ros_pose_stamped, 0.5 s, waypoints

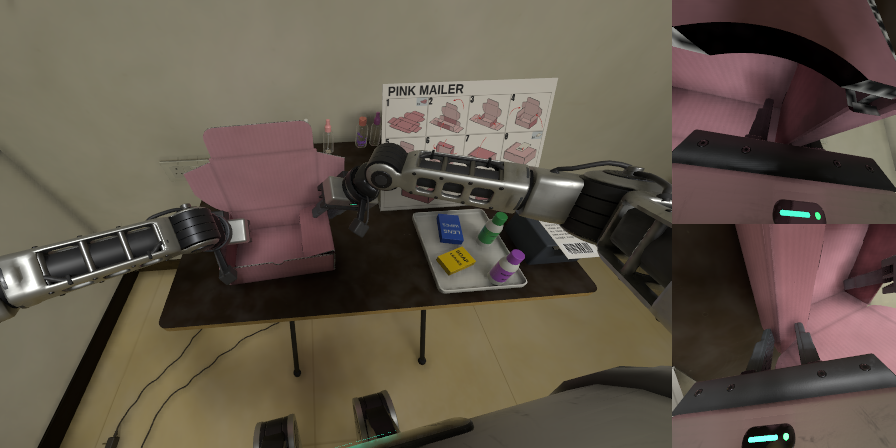R 511 -74 75, 36 46 -81, -15 89 44, 30. L 528 142 22, 57 -3 -82, 4 100 -1, 30. Base. Head -12 50. Camera 114 -16 510, 63 -13 -76, -21 -98 0
right_pose: {position: {x: 0.5114, y: -0.0737, z: 0.0754}, orientation: {x: -0.029, y: 0.951, z: 0.238, w: 0.197}}
right_gripper: {position: 0.0304}
left_pose: {position: {x: 0.5283, y: 0.1416, z: 0.0224}, orientation: {x: 0.019, y: 0.954, z: -0.009, w: 0.300}}
left_gripper: {position: 0.0303}
base: {forward: 0.0000, left: 0.0000, turn_left: 0.000}
head: {pan: -0.210, tilt: 0.872}

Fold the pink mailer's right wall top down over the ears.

right_pose: {position: {x: 0.5151, y: -0.0692, z: 0.0546}, orientation: {x: -0.010, y: 0.963, z: 0.115, w: 0.242}}
right_gripper: {position: 0.0332}
left_pose: {position: {x: 0.5276, y: 0.1425, z: 0.0138}, orientation: {x: 0.019, y: 0.952, z: -0.007, w: 0.307}}
base: {forward: 0.0002, left: -0.0001, turn_left: 0.000}
